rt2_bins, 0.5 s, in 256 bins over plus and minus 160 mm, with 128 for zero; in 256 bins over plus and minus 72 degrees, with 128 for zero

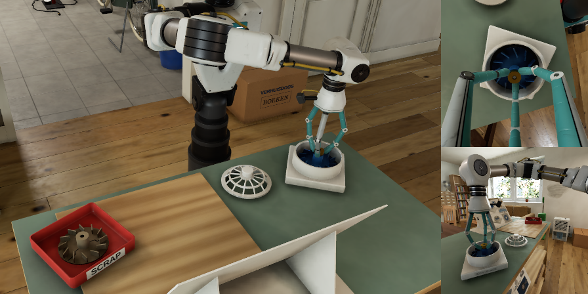R 445 137 77, 0 0 -100, -66 75 0, 21, tips 0 -17 199, 15 6 200, -14 11 199. Camera 1292 -591 826, -73 36 -58, 40 91 6

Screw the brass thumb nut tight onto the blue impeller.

0 128 128 128 128 128 131 244 128 115 132 148 134 136 114 141 135
